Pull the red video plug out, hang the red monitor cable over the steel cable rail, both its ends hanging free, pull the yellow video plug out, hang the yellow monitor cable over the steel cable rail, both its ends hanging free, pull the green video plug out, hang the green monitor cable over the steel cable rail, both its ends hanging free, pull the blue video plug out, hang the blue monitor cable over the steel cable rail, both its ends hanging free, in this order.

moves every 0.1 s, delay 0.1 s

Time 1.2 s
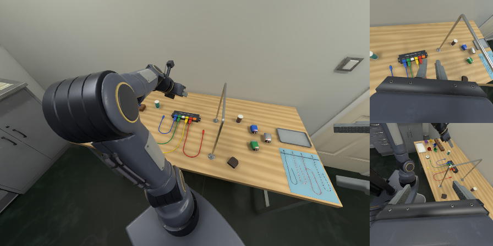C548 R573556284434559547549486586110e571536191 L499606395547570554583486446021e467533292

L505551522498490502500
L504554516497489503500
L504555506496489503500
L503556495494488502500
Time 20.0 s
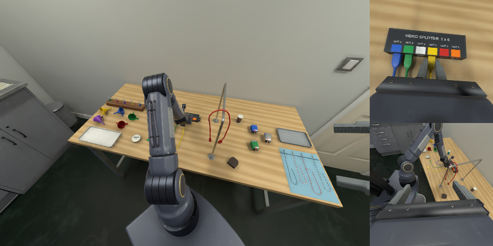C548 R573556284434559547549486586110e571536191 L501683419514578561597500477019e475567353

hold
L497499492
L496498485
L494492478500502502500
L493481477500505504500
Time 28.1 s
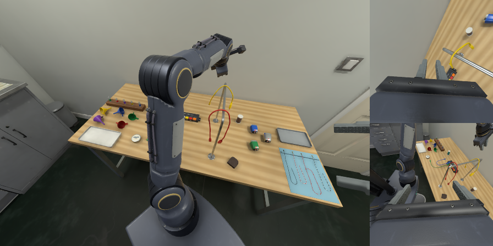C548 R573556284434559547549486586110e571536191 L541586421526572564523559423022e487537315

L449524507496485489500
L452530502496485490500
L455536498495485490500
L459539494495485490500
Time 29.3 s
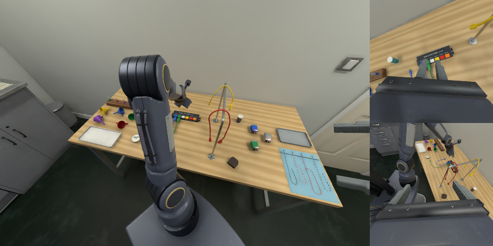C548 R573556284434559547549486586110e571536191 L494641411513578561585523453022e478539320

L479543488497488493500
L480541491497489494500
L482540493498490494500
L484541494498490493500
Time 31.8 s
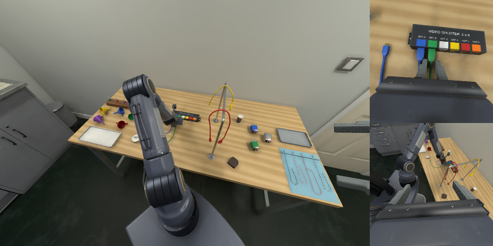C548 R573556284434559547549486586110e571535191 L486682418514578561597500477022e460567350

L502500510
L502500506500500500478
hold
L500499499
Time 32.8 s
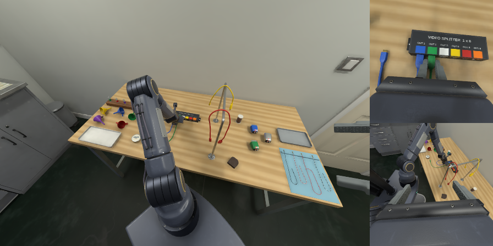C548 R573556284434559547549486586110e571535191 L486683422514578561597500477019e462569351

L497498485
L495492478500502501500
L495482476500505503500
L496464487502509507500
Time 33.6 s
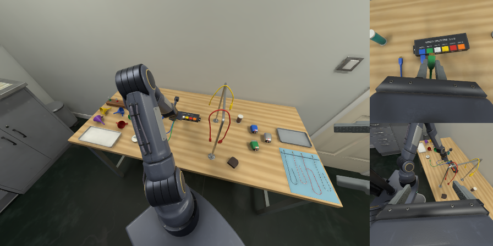C548 R573556284434559547549486586110e571535191 L487658414515578561588517456019e465549333

L520445491502516509500
L521448489502515509500
L523448489502515509500e502482465
L524449488502515508500
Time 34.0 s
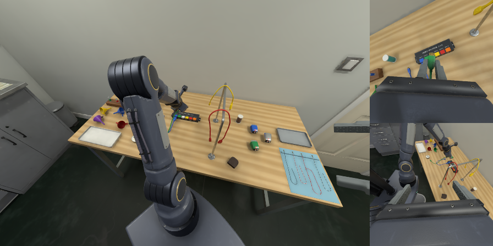C548 R573556284434559547549486586110e571535191 L497636410519579559572529438019e470539317

L524450488502515508500
L527451488502516508500
L528450487502516508500
L529453486502515508500
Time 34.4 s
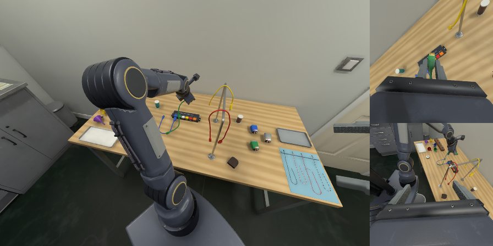C548 R573556284434559547549486586110e571535191 L509612404523580556550540423019e465536307

L532454485503515508500
L534457485503515509500
L537459484502515509500
L540464482502515509500
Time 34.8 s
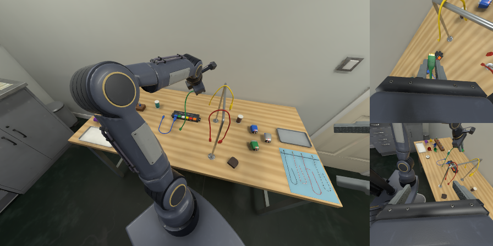C548 R573556284434559547549486586110e571536191 L522596399524580554529547417019e463536304

L542469482502514510500
L546474480502512511500
L549481480502511511500
L551490479501510511500
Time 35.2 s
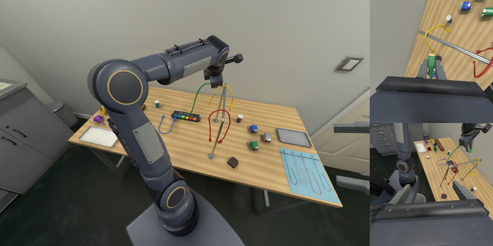C548 R573556284434559547549486586110e571536191 L541586392521583552506552415019e469536310

L550498480500508511500
L549510480499507512500
L545521482498506514500
L536534485496505515500
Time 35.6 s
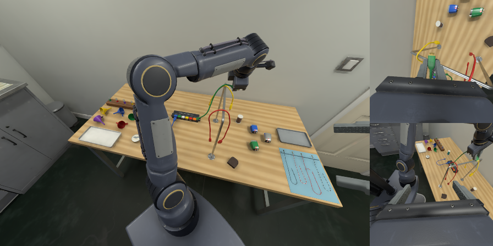C548 R573556284434559547549486586110e571536191 L564591383509587548485549414019e486538319

L527544488494503515500
L515550493493501515500
L507552497493501514500
L501546499494500511500
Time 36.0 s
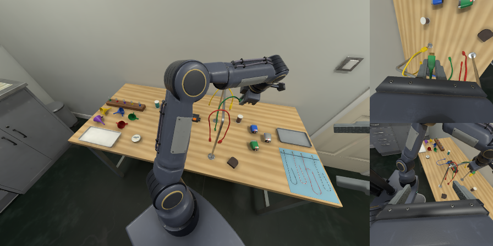C548 R573556284434559547549486586110e571536191 L570610381492591540475537411019e504544326

L498536500496499508500e518514513
L496528500496499506500
L496522500497499504500
L498513500498499502500
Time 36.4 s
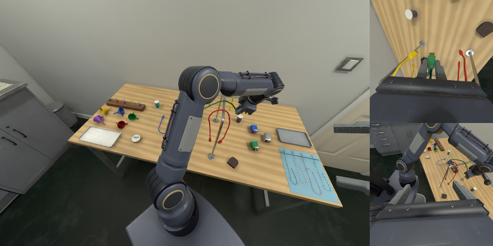C548 R573556284434559547549486586110e571536190 L569623381483592534473529408019e510549330

hold
hold
hold
L499499499
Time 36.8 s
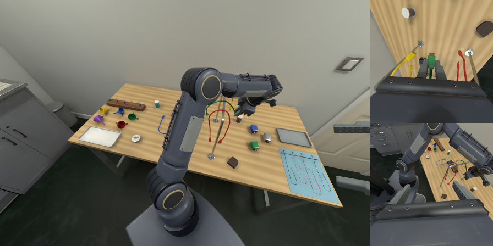C548 R573556284434559547549486586110e571536191 L569624381482592534473528408019e510550331

hold
hold
L498499500
hold
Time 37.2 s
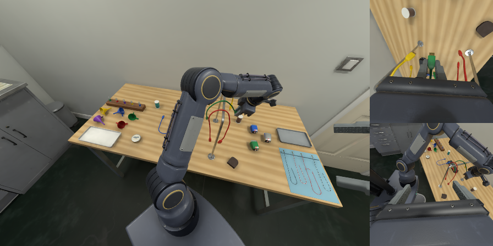C548 R573556284434559547549486586110e571536191 L569624381482592534473528408019e510550331

hold
hold
hold
hold
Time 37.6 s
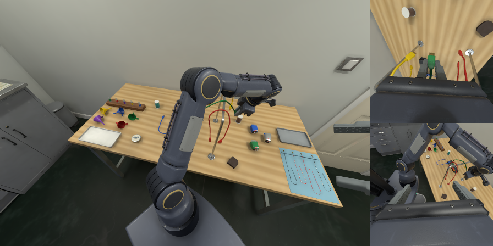C548 R573556284434559547549486586110e571536191 L569624381482592534473528408019e510550331

hold
hold
hold
hold
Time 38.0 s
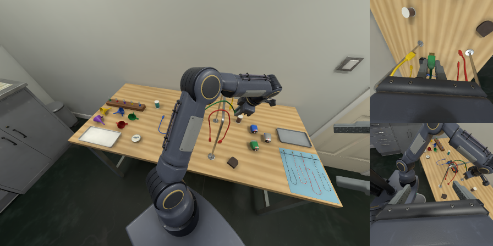C548 R573556284434559547549486586110e571536191 L569624381482592534473528408019e510550331

hold
hold
hold
hold
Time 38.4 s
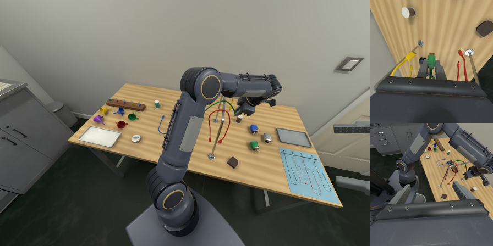C548 R573556284434559547549486586110e571536191 L569624381482592534473528408019e510550331

hold
hold
hold
hold
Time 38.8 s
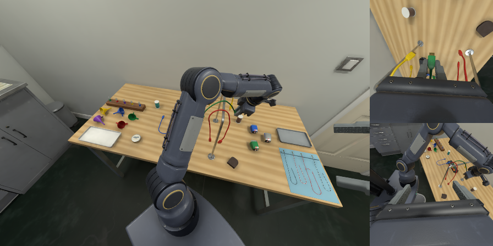C548 R573556284434559547549486586110e571536191 L569624381482592534473528408019e510550331

hold
hold
L499500499500500500539
hold
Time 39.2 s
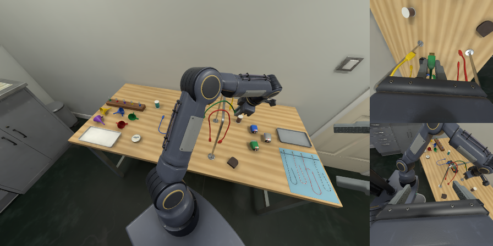C548 R573556284434559547549486586110e571536191 L569624381482592533473528408019e510550331

hold
hold
hold
hold
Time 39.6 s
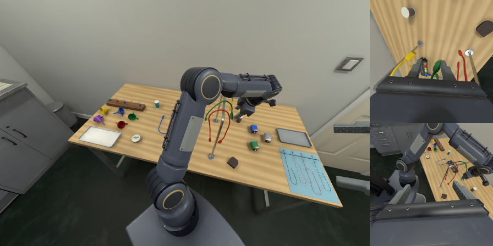C548 R573556284434559547549486586110e571536191 L569624381482592533473528408058e510550331

hold
hold
hold
hold
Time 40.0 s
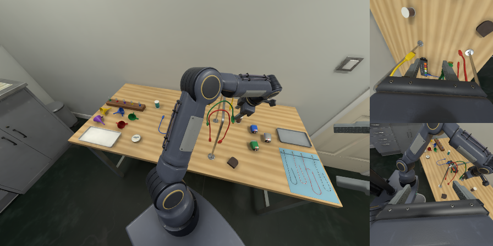C548 R573556284434559547549486586110e571536191 L569624381482592533473528408058e510550331

hold
L503488499
L507476498501500499500
L507465499502500497500
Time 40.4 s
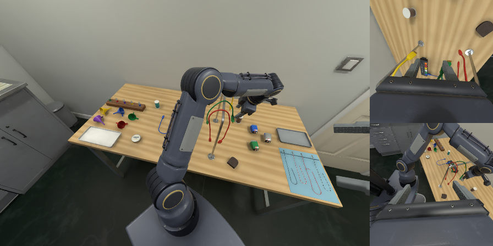C548 R573556284434559547549486586110e571536190 L570620381482592534473529408058e510549330

L504457502504499494500
L499450507506497490500
L492447512507496487500
L485452516508496485500
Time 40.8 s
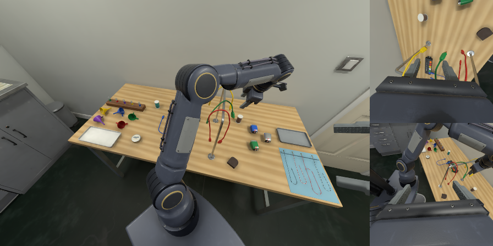C548 R573556284434559547549486586110e571536191 L570600384493591541480539410058e504544326

L477457520508495483500
L468468523506493483500
L461477527504492483470
L457488529501492484500
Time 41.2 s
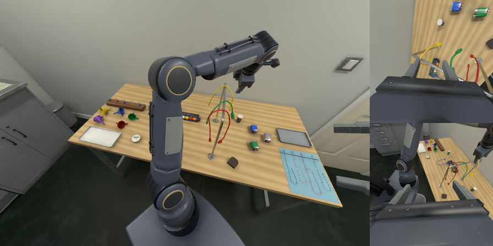C548 R573556284434559547549486586110e571536191 L556585395513586549503550413058e487539321

L454495530500492484500
L453504527499491486500
L451511524498490487500
L453520518498488488500
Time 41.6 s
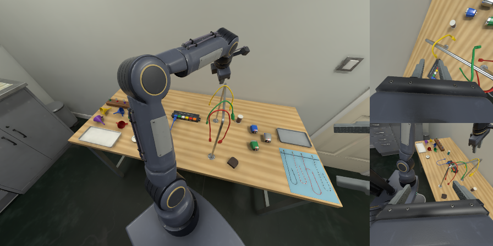C548 R573556284434559547549486586110e571536191 L536588406523583550525545414028e475538317

L453527514498487489500
L457533508498486490500
L459537505498486491500
L461541502497485492500
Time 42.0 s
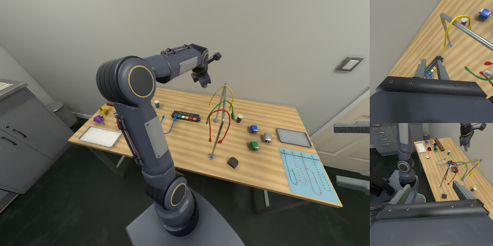C548 R573556284434559547549486586110e571536191 L520601410525581552545538419028e469537312

L462542499497485493500
L463544497498485493500
L466543496498486494500
L467544494498486494500
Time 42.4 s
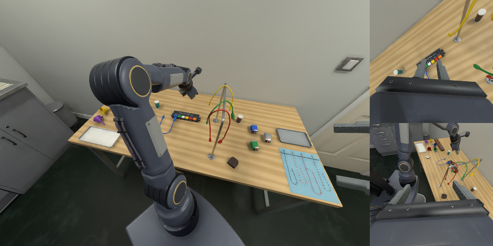C548 R573556284434559547549486586110e571535191 L505620410521581555565530430028e468537312

L467547493499485494500
L469546494499485494500
L469547495499485494500
L469549496499485493500
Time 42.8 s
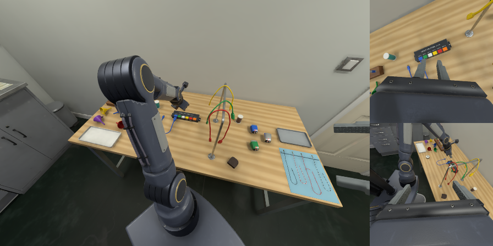C548 R573556284434559547549486586110e571536191 L492640407516580557582522446028e469539318

L471548497499486493500
L471550499499485492500
L474549502500486492500e470530533
L478548505500487491500e470535533
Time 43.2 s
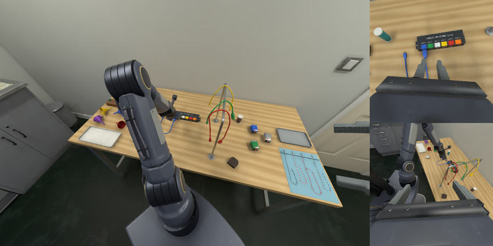C548 R573556284434559547549486586110e571536191 L480662407513579559593511465028e460549332

L485542508500489491500
L491532509500492493500
L497521509500495495500
L500510505
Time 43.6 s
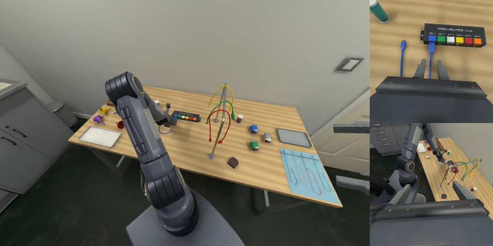C548 R573556284434559547549486586110e571536191 L476676411514578561597501476028e451562341

hold
hold
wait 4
L501498499
hold
